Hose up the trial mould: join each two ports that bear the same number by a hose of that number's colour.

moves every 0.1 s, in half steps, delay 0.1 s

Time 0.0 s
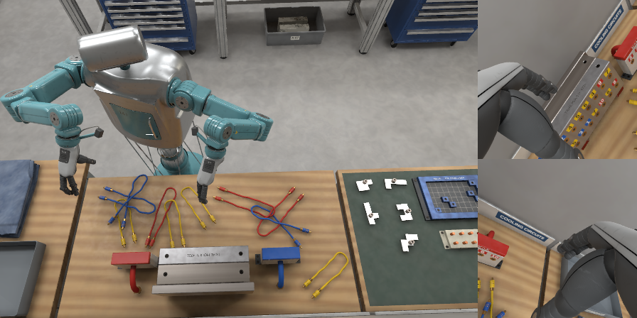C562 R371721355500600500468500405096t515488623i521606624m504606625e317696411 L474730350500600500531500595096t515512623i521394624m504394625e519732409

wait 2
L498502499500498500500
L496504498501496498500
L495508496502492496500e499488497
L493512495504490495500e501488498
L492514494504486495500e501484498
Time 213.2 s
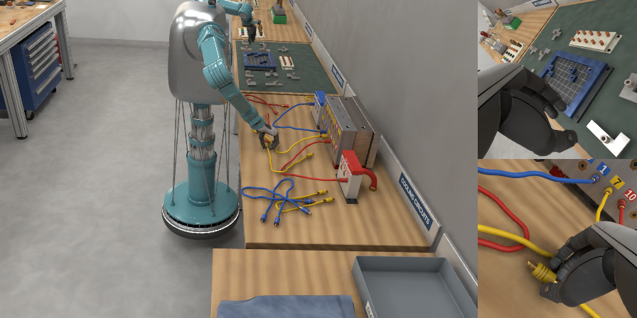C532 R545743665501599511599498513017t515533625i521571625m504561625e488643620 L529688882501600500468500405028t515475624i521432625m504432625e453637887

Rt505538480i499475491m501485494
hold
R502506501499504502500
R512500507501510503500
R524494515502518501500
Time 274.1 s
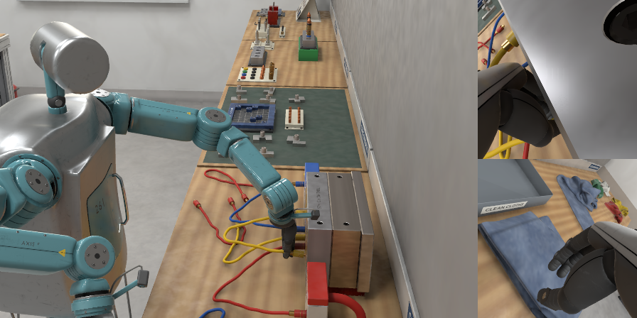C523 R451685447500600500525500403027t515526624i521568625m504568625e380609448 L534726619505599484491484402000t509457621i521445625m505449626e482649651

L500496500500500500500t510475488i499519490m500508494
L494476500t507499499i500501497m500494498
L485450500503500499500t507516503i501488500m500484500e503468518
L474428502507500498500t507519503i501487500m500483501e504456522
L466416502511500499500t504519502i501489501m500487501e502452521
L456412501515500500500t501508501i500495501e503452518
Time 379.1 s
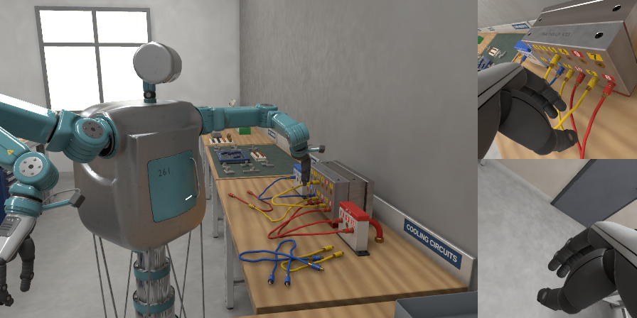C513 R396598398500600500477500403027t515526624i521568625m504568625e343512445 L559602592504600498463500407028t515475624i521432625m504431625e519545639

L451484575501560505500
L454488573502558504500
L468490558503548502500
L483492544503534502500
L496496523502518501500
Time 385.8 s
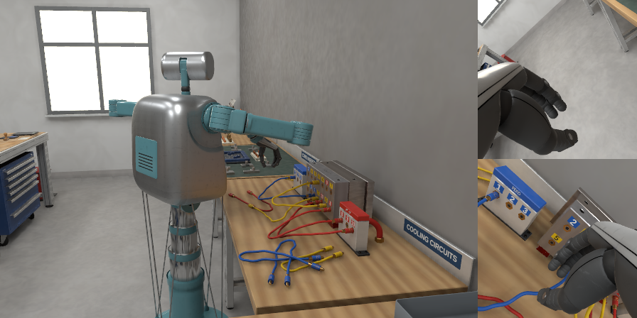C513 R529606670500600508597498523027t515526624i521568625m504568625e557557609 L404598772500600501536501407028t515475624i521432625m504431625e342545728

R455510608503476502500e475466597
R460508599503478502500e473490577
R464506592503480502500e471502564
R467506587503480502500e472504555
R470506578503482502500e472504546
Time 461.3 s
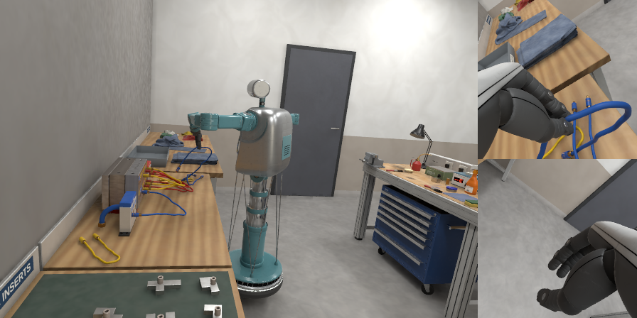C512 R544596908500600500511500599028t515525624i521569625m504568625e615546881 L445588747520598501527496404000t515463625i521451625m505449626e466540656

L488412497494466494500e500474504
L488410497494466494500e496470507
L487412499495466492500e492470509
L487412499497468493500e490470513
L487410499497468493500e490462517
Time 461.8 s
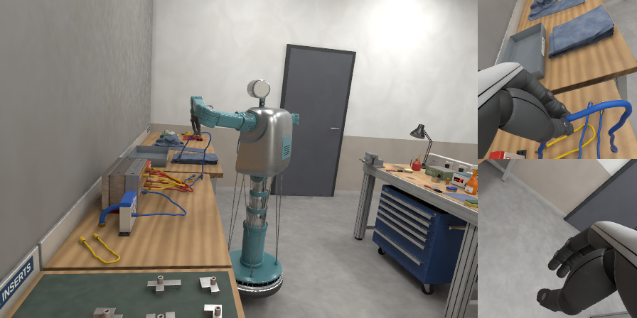C512 R544596908500600500511500599028t515525624i521569625m504568625e615546881 L442565747525597504555489417000t515463625i521451625m505449626e465533658

L488412497497466493500
L488412497497466493500
L489418498497470493500
L492430498497474493500
L494450499498482496500
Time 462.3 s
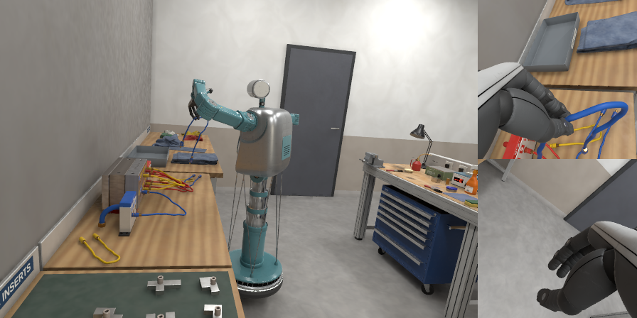C512 R544596908500600500511500599028t515525624i521569625m504568625e615546881 L439542746529595510575484436000t515463625i521451625m505449626e462523663

L496476500
L498494499500498500500
hold
hold
hold
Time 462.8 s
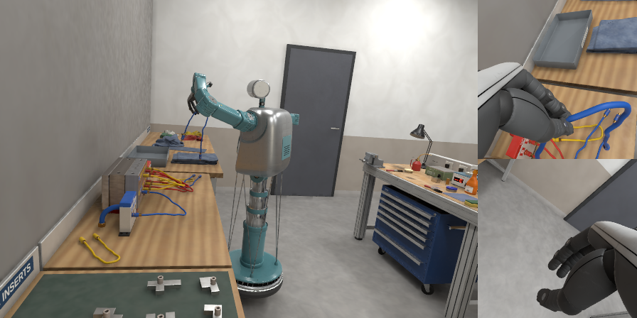C512 R544596908500600500511500599028t515525624i521569625m504568625e615546881 L438537746529595511579482441000t515463625i521451625m505449626e462521664

hold
L499502502
hold
hold
hold
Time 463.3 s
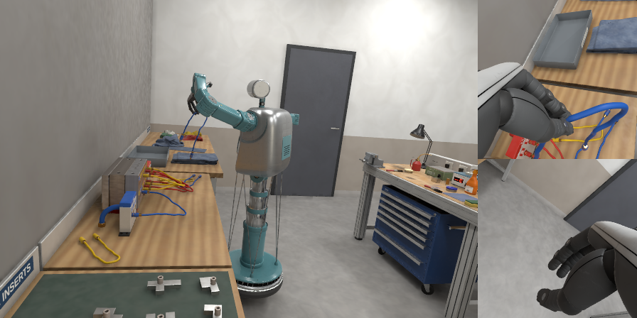C512 R544596908500600500511500599028t515525624i521569625m504568625e615546881 L438538746529595511579482441000t515463625i521451625m505449626e462521664

hold
hold
hold
hold
hold
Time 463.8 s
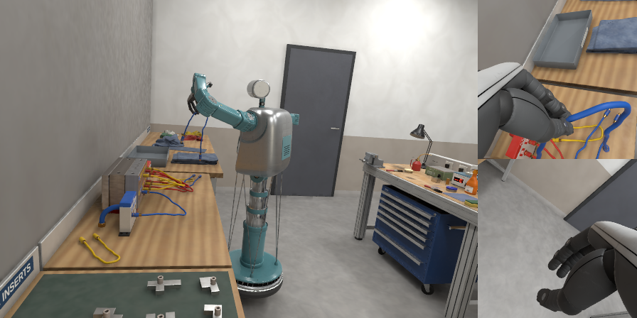C512 R544596908500600500511500599028t515525624i521569625m504568625e615546881 L438538746529595511579482441000t515463625i521451625m505449626e462521664

hold
hold
hold
hold
hold
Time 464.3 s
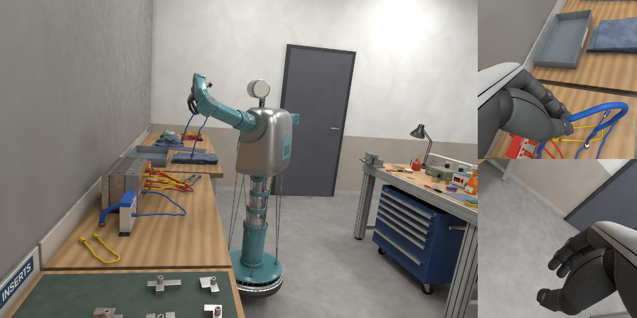C512 R544596908500600500511500599028t515525624i521569625m504568625e615546881 L438538746529595511579482441000t515463625i521451625m505449626e462521664

hold
hold
hold
hold
hold
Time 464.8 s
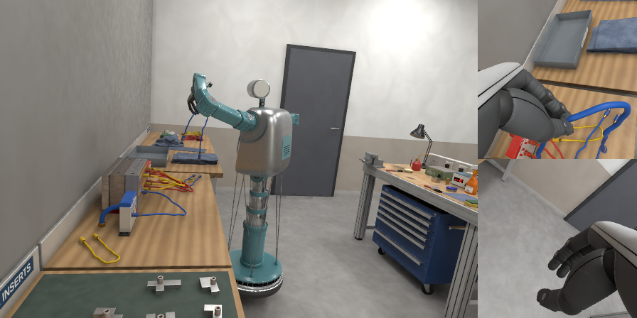C512 R544596908500600500511500599028t515525624i521569625m504568625e615546881 L438538746529595511579482441000t515463625i521451625m505449626e462521664

hold
hold
hold
hold
hold
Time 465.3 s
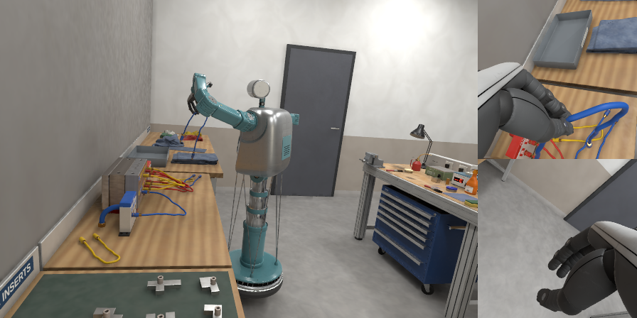C512 R544596908500600500511500599028t515525624i521569625m504568625e615546881 L438538746529595511579482441000t515463625i521451625m505449626e462521664

hold
hold
hold
hold
hold
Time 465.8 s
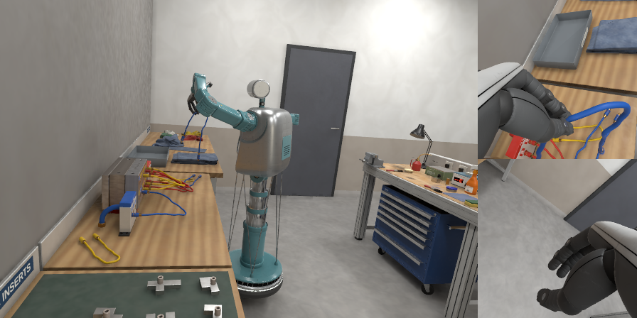C512 R544596908500600500511500599028t515525624i521569625m504568625e615546881 L438538746529595511579482441000t515463625i521451625m505449626e462521664

hold
hold
hold
hold
hold
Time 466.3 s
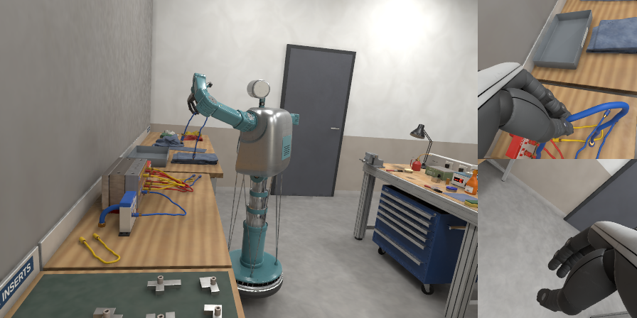C512 R544596908500600500511500599028t515525624i521569625m504568625e615546881 L438538746529595511579482441000t515463625i521451625m505449626e462521664

hold
hold
hold
hold
hold
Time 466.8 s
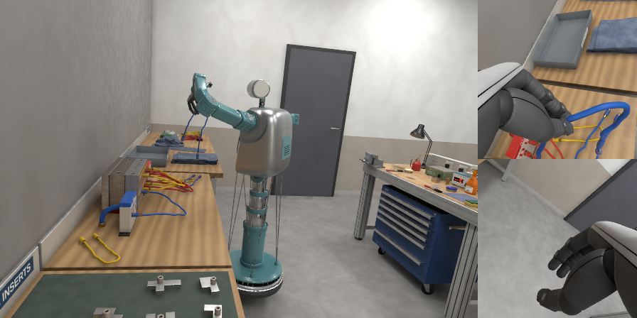C512 R544596908500600500511500599028t515525624i521569625m504568625e615546881 L438538746529595511579482441000t515463625i521451625m505449626e462521664

hold
hold
hold
hold
hold
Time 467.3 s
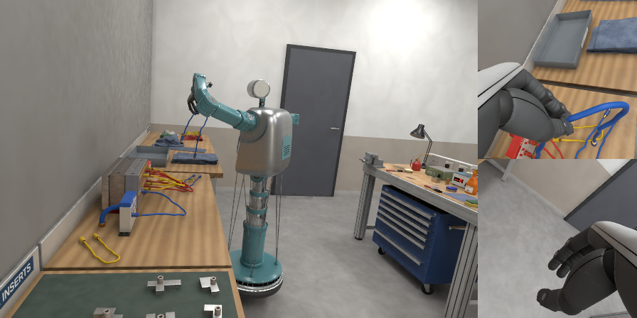C512 R544596908500600500511500599028t515525624i521569625m504568625e615546881 L438538746529595511579482441000t515463625i521451625m505449626e462521664

hold
hold
hold
hold
hold
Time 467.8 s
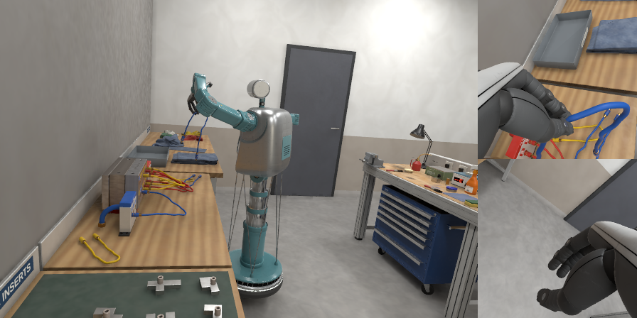C512 R544596908500600500511500599028t515525624i521569625m504568625e615546881 L438538746529595511579482441000t515463625i521451625m505449626e462521664

hold
hold
hold
hold
hold
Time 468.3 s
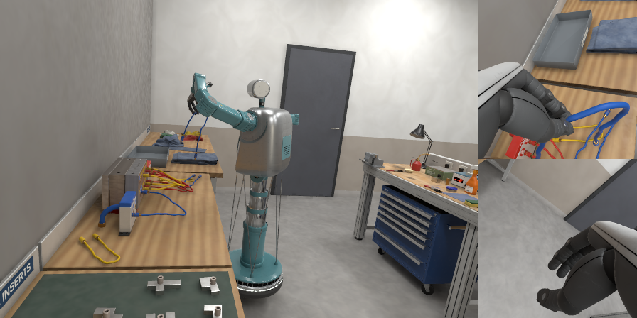C512 R544596908500600500511500599028t515525624i521569625m504568625e615546881 L438538746529595511579482441000t515463625i521451625m505449626e462521664

hold
hold
hold
hold
hold
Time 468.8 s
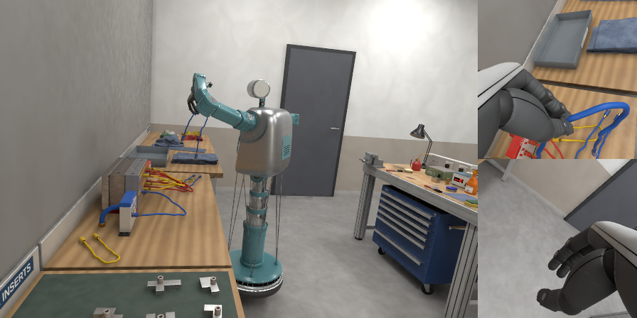C512 R544596908500600500511500599028t515525624i521569625m504568625e615546881 L438538746529595511579482441000t515462625i521451625m505449626e462521664

hold
B500502501
B498509505
B495519510
L500500493 B492529516
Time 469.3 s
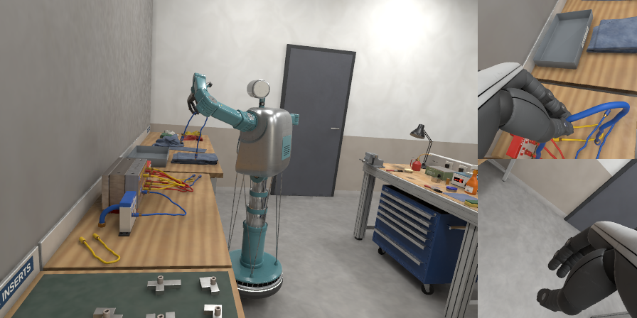C512 R542596906500600499510501600028t515525624i521569625m504568625e612546878 L438537744529595511580482442000t515463625i521451625m505449626e462521659

B490539521
B488548526
B485554530
B484559533
B483562535
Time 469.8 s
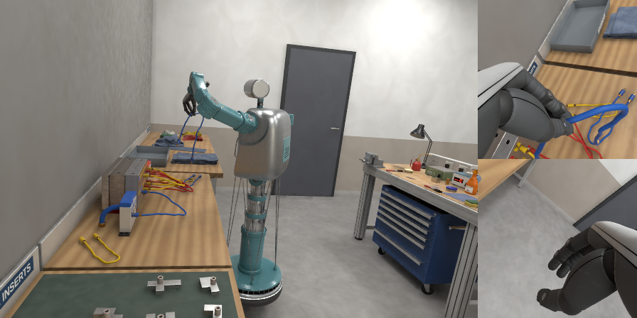C512 R524596879500600500500500600028t515525624i521569625m504568625e596546857 L436538708528595514585482450000t515462625i521451625m505449626e469521624

B482564536
B482563535
B483561534
B485556531
B487550528
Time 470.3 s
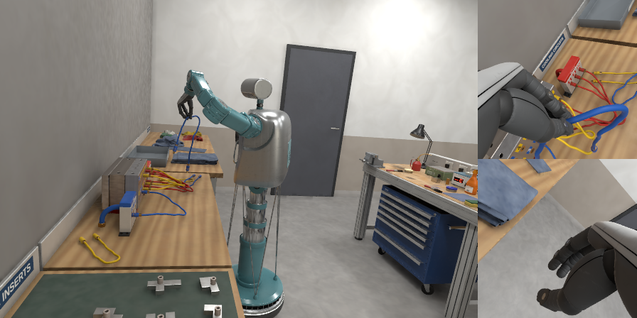C512 R504596839500600500487500599028t515525624i521569625m504568625e578546828 L439538657526595518591483461000t515462625i521451625m505449626e483521580

B489542524
B491534519
B494524513
B497513507
hold
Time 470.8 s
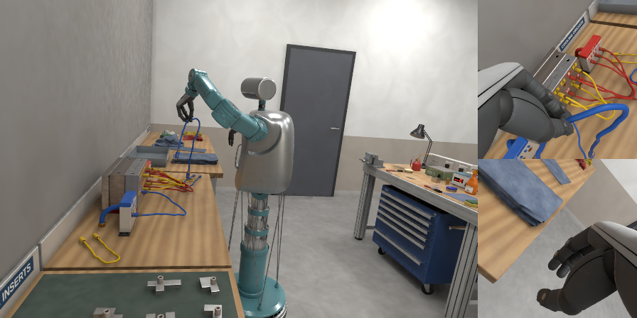C512 R495596816500600500480500598028t515525624i521569625m504568625e570546813 L443538630524595520593483468000t515462625i521451625m505449626e491521559

hold
hold
hold
hold
hold
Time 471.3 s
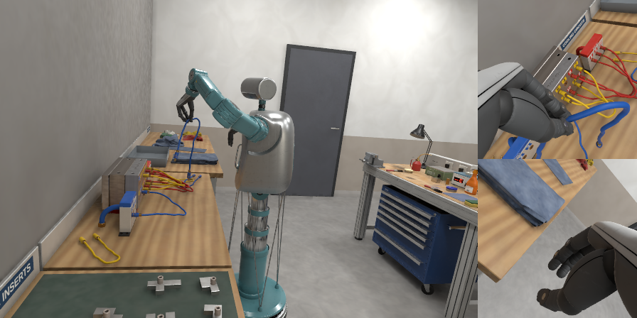C512 R495596817500600500480500598028t515525624i521569625m504568625e570546813 L443538630525595520593482468000t515462625i521451625m505449626e491521559

hold
hold
hold
hold
hold
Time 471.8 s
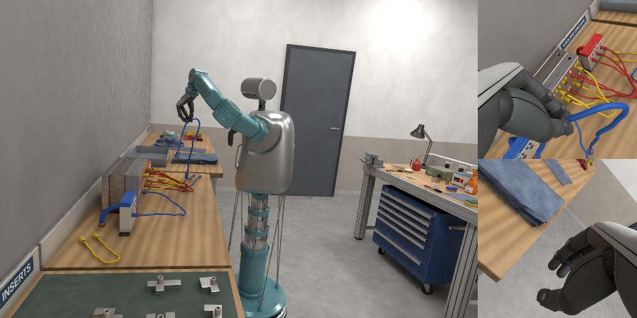C512 R495596816500600500480500598028t515525624i521569625m504568625e570546813 L443537630525595520593482468000t515462625i521451625m505449626e491521559

hold
L502520508499514502500
L504540516497528505500
L507554523496538507500
L506558525498542508500
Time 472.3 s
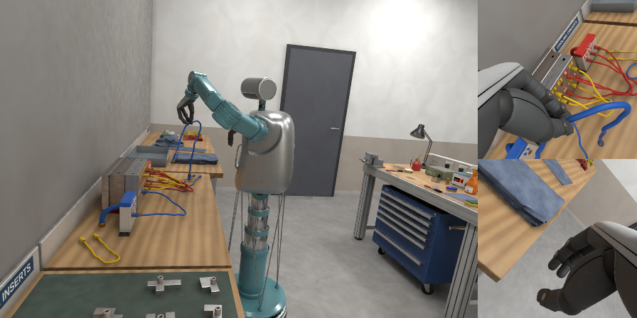C512 R495596816500600500480500598028t515525624i521569625m504568625e570546813 L444543632525596515589484456000t515462625i521451625m505449626e490524559

L508560526498542508500
L508560526498542508500
L507560527499542509500
L507560527499542509500
L507560523500542507500
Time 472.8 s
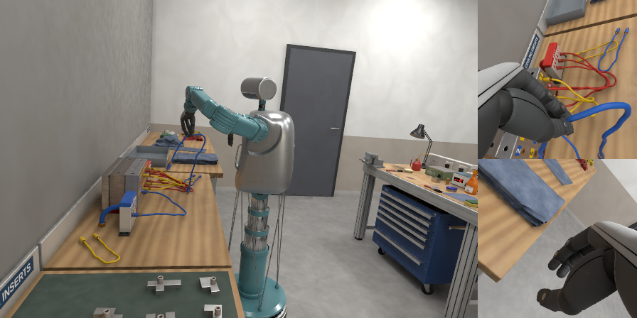C512 R495596816500600500480500598028t515525624i521569625m504568625e570546813 L446559639521598504566489426000t515462625i521451625m505449626e487529559

L510560518502542508500e491514504
L515560495501532510500e515522486
L521560466502520513500e542534474
L525552438500506512500e570542461
L525542424501496510500
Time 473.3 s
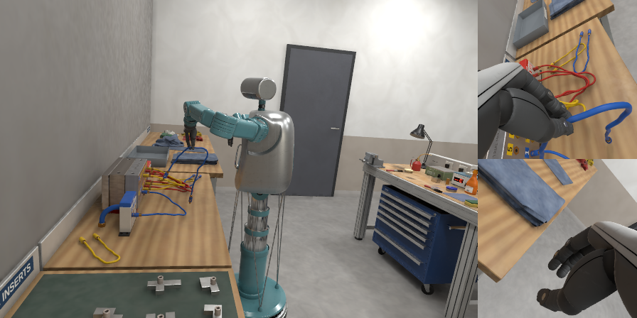C512 R494596817500600500480500598028t515525624i521569625m504568625e570547813 L449575637513599500544494410000t515462625i521451625m505449626e494536554

L525534419499490509500
L525536419499490509500
L525540419499490509500
L524544421498490508500
L524548426497490505500
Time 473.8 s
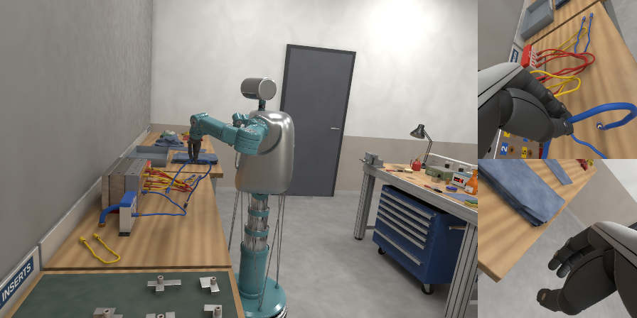C512 R495596816500600500480500598028t515525624i521569625m504568625e570547813 L455586616504600501552499414000t515462625i521451625m505449626e521548548

L523550427497490505500
L521556431500490504500e578526510
L520560432500490504500e569524513
L519564437499490502500e557518513
L518566439497490501500e550518514
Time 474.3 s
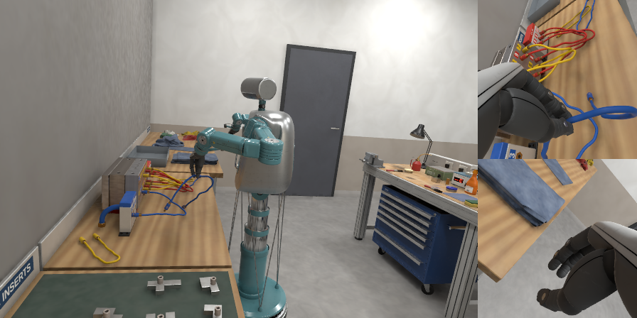C512 R495596816500600500480500598028t515525624i521569625m504568625e570547813 L461600597500600500559500419000t515462625i521451625m505449626e540554550

L518568443497492501500
L517570445500492500500
L515572448500492500500
L513572454500492500500
L512570465499494502500e510514506
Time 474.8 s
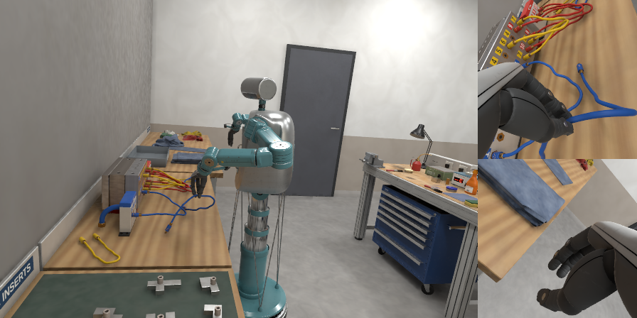C512 R495596816500600500480500598028t515525624i521569625m504568625e570546813 L465619582500600500565500424000t515462625i521451625m505449626e548557553

L508566472499496502500e502516504
L507564476498496499500e496518502
L505564480498496499500
L506564483
L507564485499498502500
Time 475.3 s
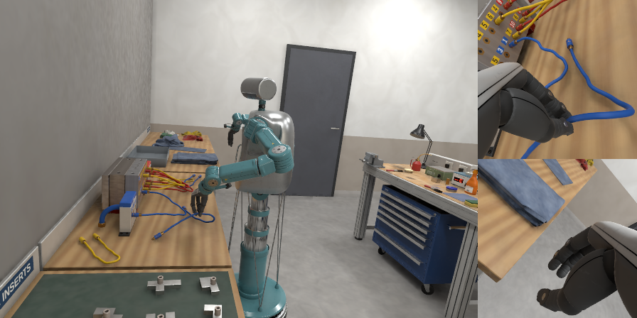C512 R495596816500600500480500598028t515525624i521569625m504568625e570547813 L467637575500600500568500427000t515462625i521451625m505449626e546562553

L506560487
L504550489500496500500e468486488
L502530492e464470483
L500512496
hold
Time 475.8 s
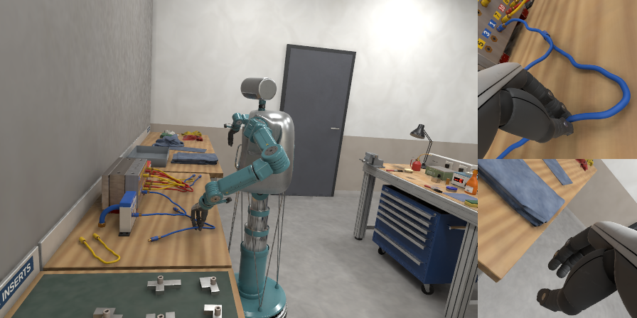C512 R494596816500600500480500598028t515525624i521569625m504568625e570547813 L468649573500600500569500428000t515462625i521451625m505449626e541560551

hold
hold
hold
hold
L501498503
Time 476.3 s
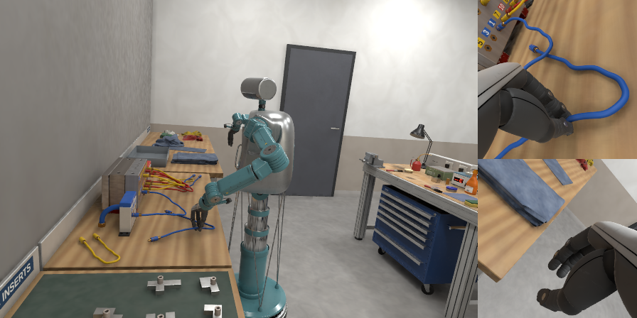C512 R495596816500600500480500598028t515525624i521569625m504568625e570547813 L468649572500600500569500428000t515462625i521451625m505449626e541560551

hold
hold
hold
L501502482500492500500
L503504467500484500500
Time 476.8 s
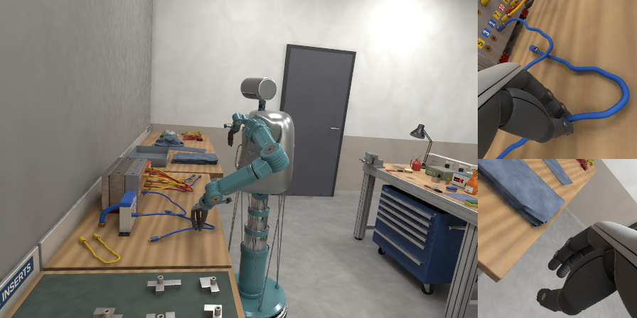C512 R495596816500600500480500598028t515525624i521569625m504568625e570547813 L468649572500600500571500429000t515462625i521451625m505449626e541560552

L506506459500480500500
L506506459500480500500
L503504460500482500500
L503504464500484500500
L503502479499488502500
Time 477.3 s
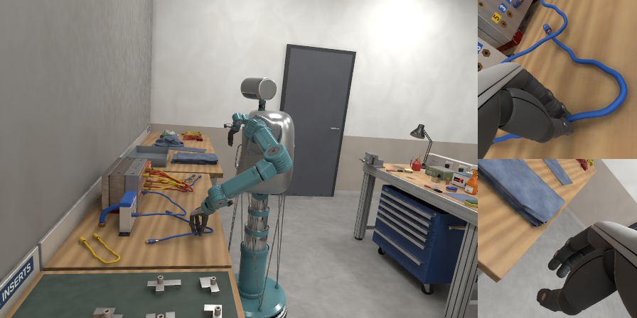C512 R495596816500600500480500598028t515525624i521569625m504568625e570547813 L469650561500600500581500442000t515462625i521451625m505449626e545561553

hold
L500500500
hold
hold
hold
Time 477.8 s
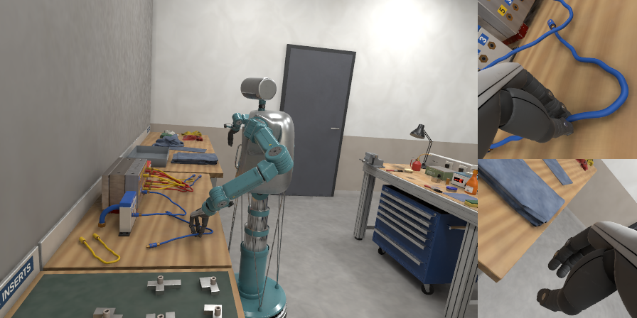C512 R495596816500600500480500598028t515525624i521569625m504568625e570547813 L470650560499600500583500444000t515462625i521451625m505449626e546561553

Lt506458477i497525486m500514492
Lt503476489i499509495m499502497
Lt501505498i500484501m499485499
Lt500523499i500473500m500473500
Lt500528500i499476499m500476499
Li500480499m500482499
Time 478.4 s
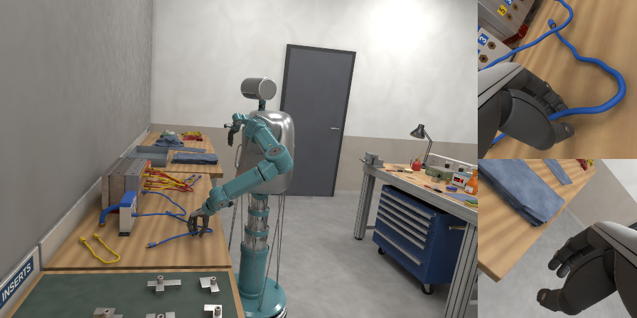C512 R495596816500600500480500598028t515525624i521569625m504568625e570547813 L470650560499600500583500444036t515478624i521428626m504426626e546561553

Lt500509500i500492499m500494499
Lt500501500i500497500m500499500
hold
hold
L500498500499500497500
L500490500495500490500
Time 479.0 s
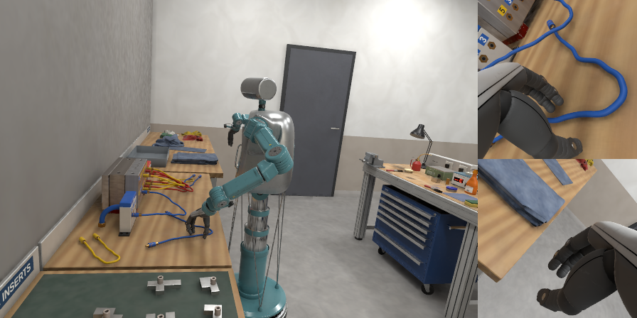C512 R495596816500600500480500598028t515525624i521569625m504568625e570547813 L470650560500600500583500444051t515486624i521420625m504420625e545561553

L497482501490500485500
L496478502489500484500
L496470502490500485500
L499454502495500492500
L500436500502500501500
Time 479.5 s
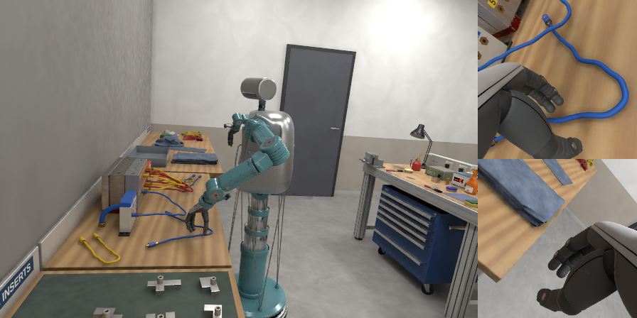C512 R495596816500600500480500598028t515525624i521569625m504568625e570547813 L469644561512599492582486444051t515486624i521420625m504420625e540550550

L503422499505500508500
L503418499505500510500e554498519
L503428499507500509500
L501446498506502506500
L500472500
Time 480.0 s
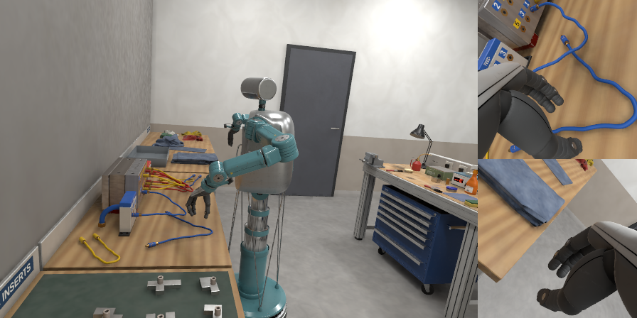C512 R495596817500600500480500598028t515525624i521569625m504568625e570546813 L470625560505600496583493444051t515486624i521420625m504420625e552549553

L500492500502500501500
L500500500
hold
L500492500t500495500i500504500m500503500
L499466502t500490500i500509500m500509500
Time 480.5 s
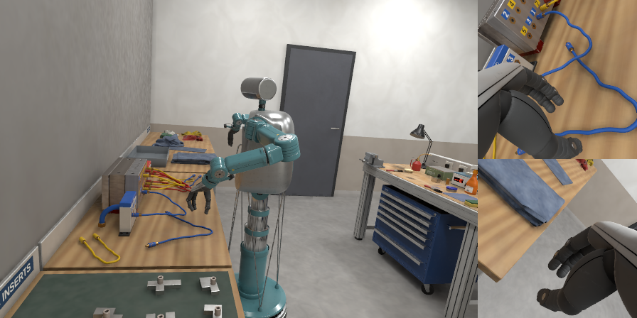C512 R495596816500600500480500598028t515525624i521569625m504568625e570546813 L470623560504600497582495444051t515486624i521420625m504420625e552549553

L494444506499496502500t500497500i500501500m501500500
L483436520499482502500t501487498i500508499m500504499
L471446536498468503500t500499500i500502500m500502500e506474501
L460466551496456502500t500497500i500504500e489480496
L454482561496450502500t499500501i500503501m500504501e474492489
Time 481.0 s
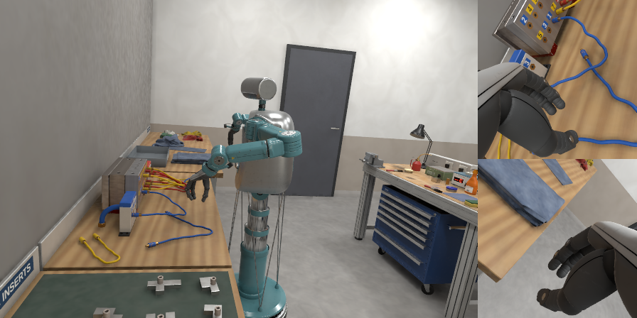C512 R495596816500600500480500598028t515525624i521569625m504568625e570546813 L465610566503600496591495458033t516475624i521429625m504427625e553543554

L449492565497448505500m500504500e458508484
L450494563497448505500t500490498i500507499e441520481
L447498564495446504500t500499500i500501500m500501500
L443498564493442503500t500501500m500501500
L440500564493442503500
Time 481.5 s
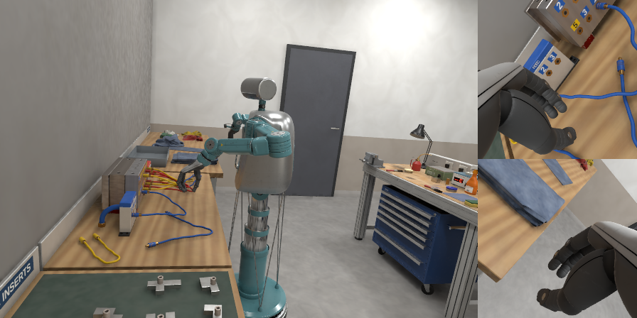C512 R495596816500600500480500598028t515525624i521569625m504568625e570547813 L452608583503600493600497503024t515471624i521434625m504431625e533547548

L442500565493442503500
L448502567493442503500
L450500563493444503500
L455500559495450501500e350484559
L459498552496456500500e373476568
